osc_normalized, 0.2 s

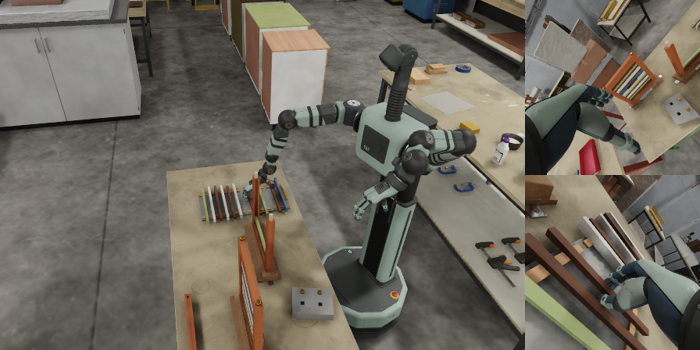R 499 -414 22, 3 -1 -100, 94 -33 3, 16, tips 12 25 104, 20 53 105, 6 54 105, -8 34 55. L 539 381 576, 0 0 -100, -95 33 1, 81, tips 13 10 103, 18 -89 104, 3 -89 105, -11 -90 102. Base. Camera 1321 995 1422, -43 -67 -61, -85 53 2

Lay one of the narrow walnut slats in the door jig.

[0.000, 0.000, 0.000, 0.000, 0.000, 0.000, 0.82, 0.000, 0.025, 0.000, 0.000, -0.025, 0.000, 0.000, -0.025, 0.000, 0.000, 0.000, 0.000, 0.000, 0.000, 0.000, 0.000, 0.000, 0.000, -1.00, 0.000, 0.000, 0.000, 0.000, 0.000, 0.000, 0.000, 0.000, 0.000, 0.000, 0.000, 0.000, 0.000, 0.000, 0.000]
